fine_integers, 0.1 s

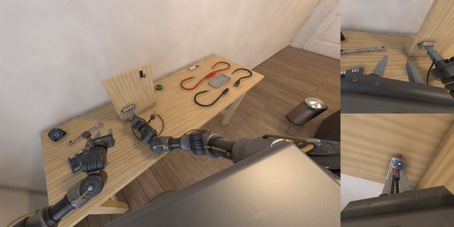R 676 23 935, 95 30 0, 16 -49 -86, 16. L 560 180 968, 91 -4 -42, -5 -100 0, 50. Base. Camera 121 -28 1534, 59 -23 -77, -36 -93 0
67644,2342,93492,-16408,6238,-13785,1562,56034,18040,96759,26236,-564,16775,5039,0,0,0

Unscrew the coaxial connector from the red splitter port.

67658,2349,93469,-17442,4537,-15343,809,56064,18048,96752,26223,-542,16761,5039,-2,-2,-3
